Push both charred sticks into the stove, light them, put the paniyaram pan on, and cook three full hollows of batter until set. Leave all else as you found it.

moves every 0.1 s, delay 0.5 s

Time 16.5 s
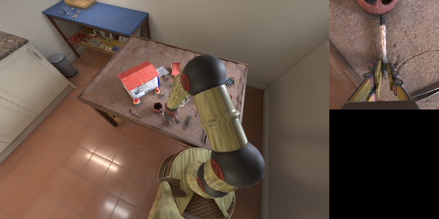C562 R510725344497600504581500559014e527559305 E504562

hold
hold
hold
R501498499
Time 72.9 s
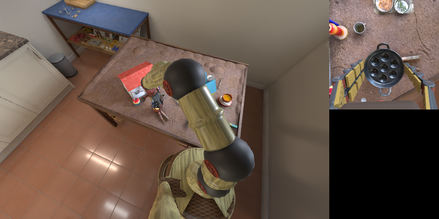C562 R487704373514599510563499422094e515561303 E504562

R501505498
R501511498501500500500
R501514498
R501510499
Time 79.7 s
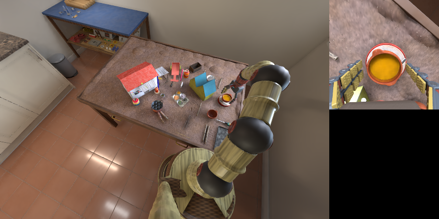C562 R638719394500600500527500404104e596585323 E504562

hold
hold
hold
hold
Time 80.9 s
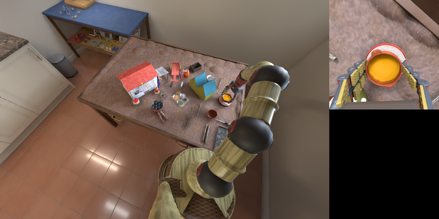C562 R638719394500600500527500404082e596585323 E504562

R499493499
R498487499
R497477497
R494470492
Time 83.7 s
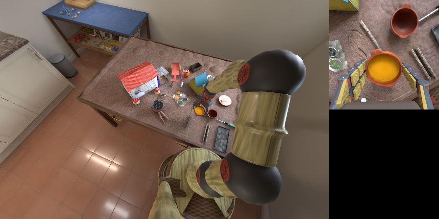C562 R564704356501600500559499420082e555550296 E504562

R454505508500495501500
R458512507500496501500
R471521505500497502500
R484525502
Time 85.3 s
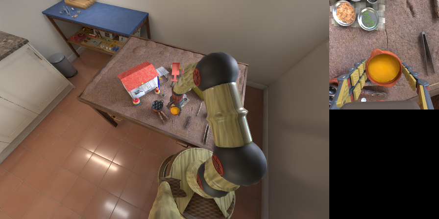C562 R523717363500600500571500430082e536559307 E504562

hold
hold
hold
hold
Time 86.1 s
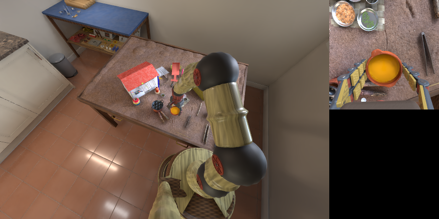C562 R524717363500600500571500430082e536559307 E504562

R502511498500499501500
R502510498
R502506498
R501503499
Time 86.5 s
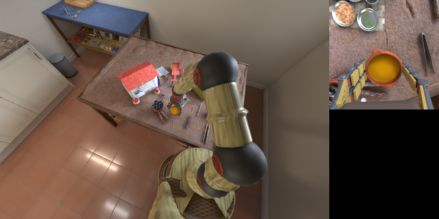C562 R524718363500600500571500430082e536560308 E504562

R500503499500500500519
hold
R501499499
hold
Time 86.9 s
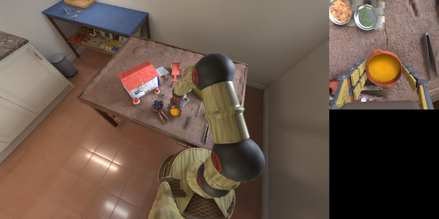C562 R524722362499600500572500431082e536563311 E504562

hold
hold
hold
hold
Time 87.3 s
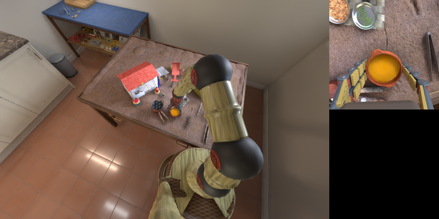C562 R524724362500600499572500431082e535564311 E504562

hold
hold
hold
R501491499
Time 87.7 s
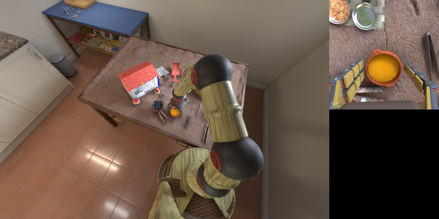C562 R524724363500600500572500431101e535564312 E504562

R501480499
R505463499500498500500
R513452498500495500460
R530453498500487500460
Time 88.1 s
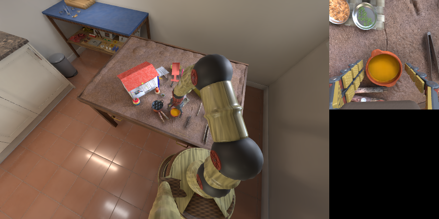C562 R524724363500600500572500431101e536564311 E504562

R548464496500480500460
R561479496500476500500
R566491497499474499500
R567498496499473499460
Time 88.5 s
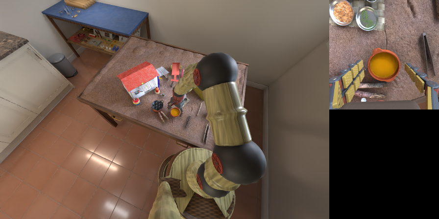C562 R525714362500600500574500432101e538556303 E504562

R567500496500472499460
R568499496501472499460
R568499498501472498460
R568499502500472498460
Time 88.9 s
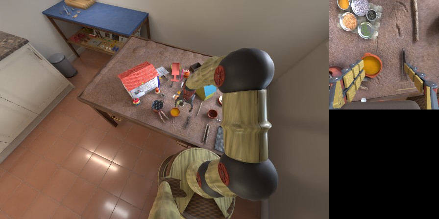C562 R545701362498600500590502456092e550549297 E504562

R567500506500472498466
R566500511500471499500
R565499515500471499500
R564499520501472498500
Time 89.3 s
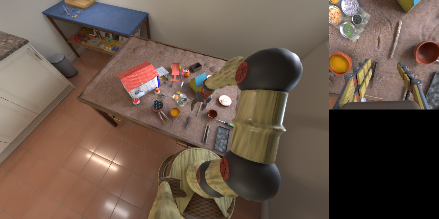C562 R572701360498600500600502495056e562550297 E504562

R563499524501472498500
R561499527501472499500
R560500528500472499500
R555505526501474498500
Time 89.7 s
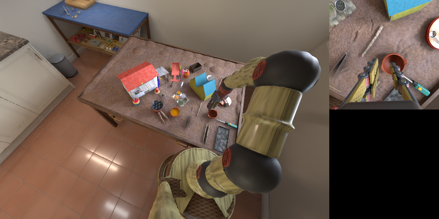C562 R599701364498600500594502535020e575554301 E504562

R546511522501478498500
R528515513501486499500
R511516505501494499500
R501509500
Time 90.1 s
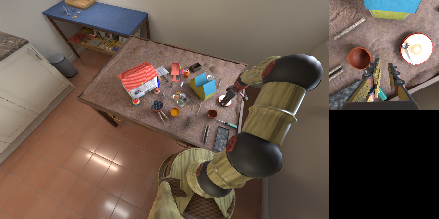C562 R625701373498600500573501569018e588563308 E504562

hold
R499498500
hold
hold
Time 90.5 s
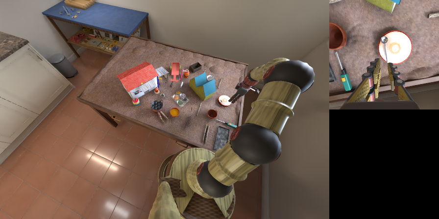C562 R641707381499600500552501585018e595572313 E504562

hold
R498498499
R497498499
hold
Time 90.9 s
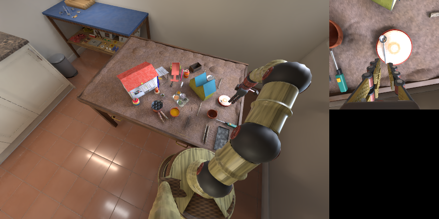C562 R641708381500600500552500586018e596573313 E504562

hold
hold
R500505500500497500500
R501513501500495500500
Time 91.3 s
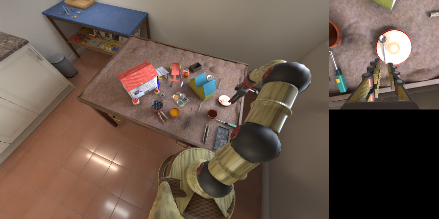C562 R641709381500600500552500586018e596573313 E504562

R501521501500494500500
R501523501500494499500
R500520500500496499500
R500514499
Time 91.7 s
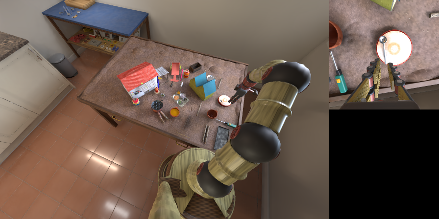C562 R641709381500600500552500586018e596573314 E504562

R499510499
R499508499
R498505499
hold
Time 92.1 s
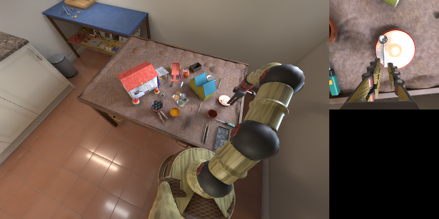C562 R642718382500600500544500590018e598580317 E504562

hold
R499500499500500500491
R499500499500500500491
R499500499500500500491
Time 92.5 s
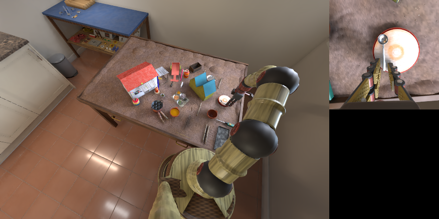C562 R642723382500600500544500590018e599582318 E504562

hold
hold
R498500498500500500488
hold
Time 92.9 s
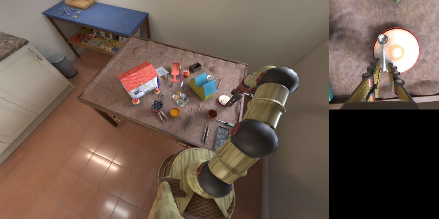C562 R642723383500600500544500590018e599582318 E504562

hold
hold
hold
hold
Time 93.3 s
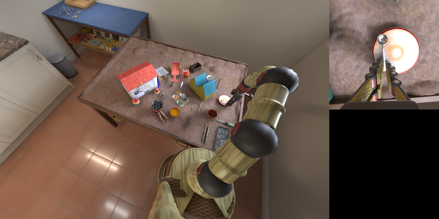C562 R642723382500600500544500590008e599582318 E504562

hold
hold
hold
hold
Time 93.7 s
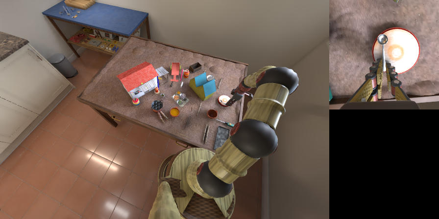C562 R642723382500600500544500590008e599582318 E504562

hold
R499491499
R498481498
R496464496
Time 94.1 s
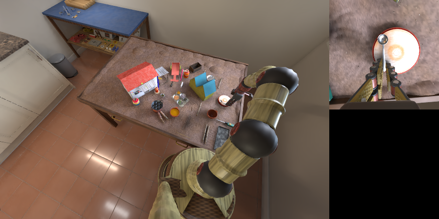C562 R642723382500600500543500590007e599582318 E504562

R490454491499501499500
R479454481497504498500
R468464470495507498500
R460479462494508497500
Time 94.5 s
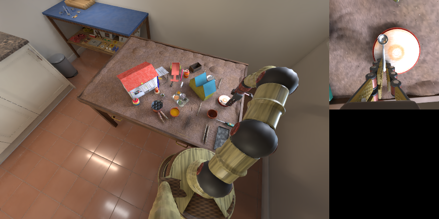C562 R642721382500600500544500590007e598580317 E504562

R456490460494509497500
R453497458494509497500
R453498460494509497500
R450499464494510497500
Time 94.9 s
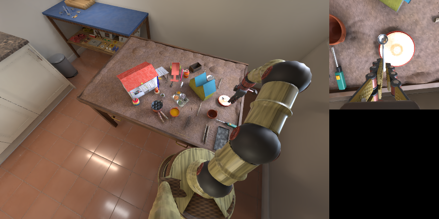C562 R636705377502600498547500588007e589566309 E504562

R446499469494510497500
R443499475494510496500
R441499481494510496500
R439499488494510496500
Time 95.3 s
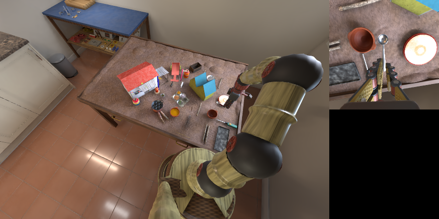C562 R618701361507599491558503582007e578556302 E504562

R439498495495510496500
R439499499495510496500
R439499503495509496500
R439499505496509496500
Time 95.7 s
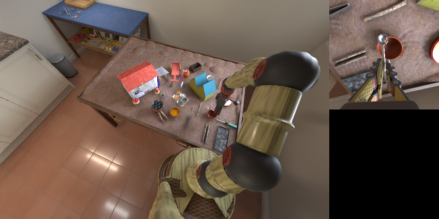C562 R596701350511598482569505572007e566552300 E504562

R439499506496509496500
R440499506496509496500
R440499506496509496500
R442500505496509496500
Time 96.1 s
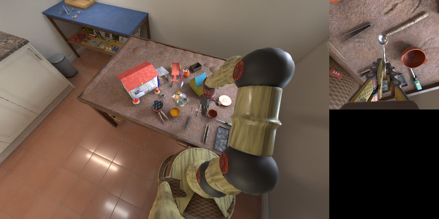C562 R572701349515595474578505562007e553553303 E504562

R448502504496508496500
R465507503497506498500
R483511501
R496508499
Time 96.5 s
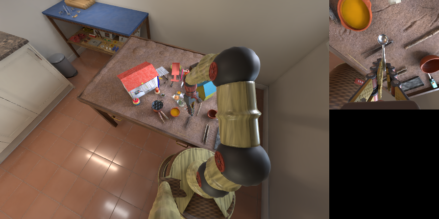C562 R547701351519592466586501552007e540557309 E504562

hold
R501499499
hold
hold
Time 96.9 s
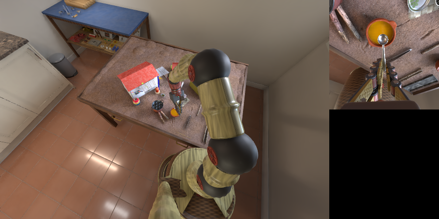C562 R529703353521589460590499543007e532563314 E504562

hold
R502499499
hold
hold
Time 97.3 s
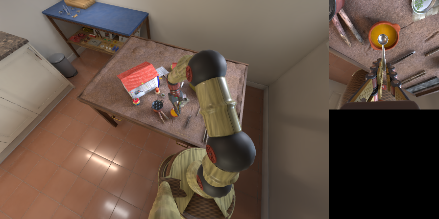C562 R528705353519590460590500543007e532563315 E504562

hold
R501505499
R501513500
R501518501501499500500
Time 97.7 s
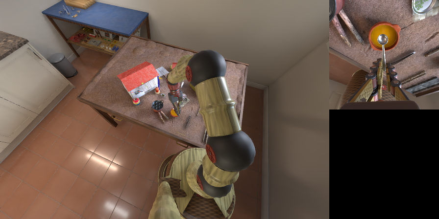C562 R528705353519590460590500543007e532563315 E504562

R501518502
R501517500501499500500
R501515500501499500500
R501508500
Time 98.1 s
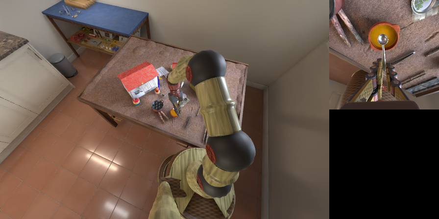C562 R528707353519589460590500543007e532565317 E504562

R501502500
hold
R501498498501500501500
R502498497506500503500
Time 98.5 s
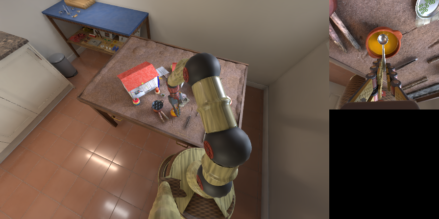C562 R528715354520590461590499544007e530570320 E504562

R503499495512500505500
R505499492519500509500
R505498491524500512500
R505497491523500511500
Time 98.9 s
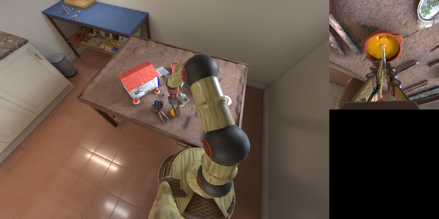C562 R528717354520590461590499545007e531570320 E504562

R504498493517500508500
R502499497509499504500
hold
hold
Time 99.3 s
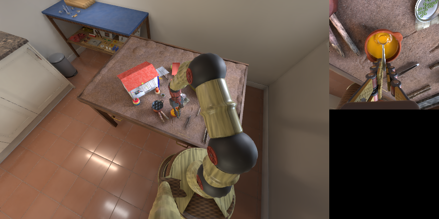C562 R530717352512597480590498544007e536560307 E504562

hold
hold
hold
R501498498
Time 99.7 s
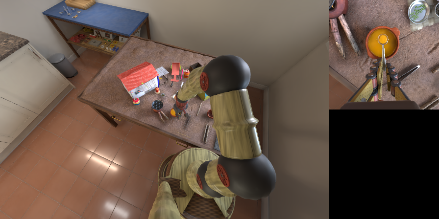C562 R530717351502600501589498545007e538556301 E504562

R501498498
hold
R501498499
hold
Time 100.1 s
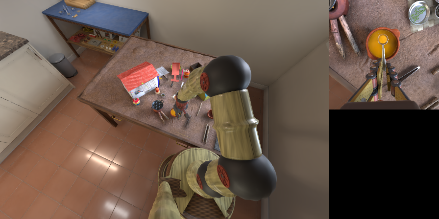C562 R530717351502600501589498545007e539556300 E504562

hold
R501498499
hold
hold
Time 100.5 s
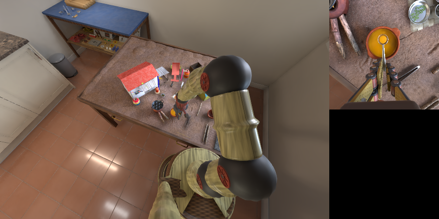C562 R530717350502600501589498545007e539556300 E504562

hold
hold
hold
hold
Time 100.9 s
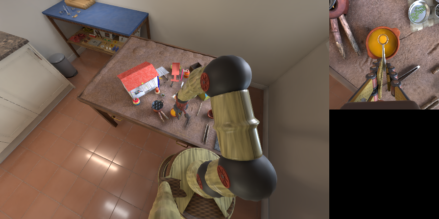C562 R530717351502600501589498545007e539556300 E504562

hold
R501494499
R501489499
R501480499
